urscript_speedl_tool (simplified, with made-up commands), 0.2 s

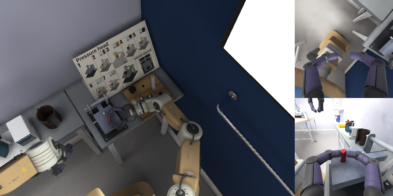R -194 1141 390, -93 13 -34, -35 0 94, 9, tips 0 -13 130, 0 12 130. L -344 1055 183, 0 100 0, 36 0 93, 27, tips 0 22 130, 0 -21 131. Base. Camera 2080, 0 91 41, 100 0 0

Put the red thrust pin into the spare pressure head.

right: speedl(in_tool([-0.026, 0.002, 0.005, 0.00, 0.00, 0.00]), a=5)
right: rq_move(255)
right: set_thumb([0.000, 0.000, 0.000])
right: set_index([0.000, 0.000, 0.000])
left: speedl(in_tool([0.000, 0.000, 0.000, 0.00, 0.00, 0.00]), a=5)
left: rq_move(200)
left: set_thumb([0.000, 0.000, 0.000])
left: set_index([0.000, 0.000, 0.000])
set_base([0.000, 0.000, 0.00])
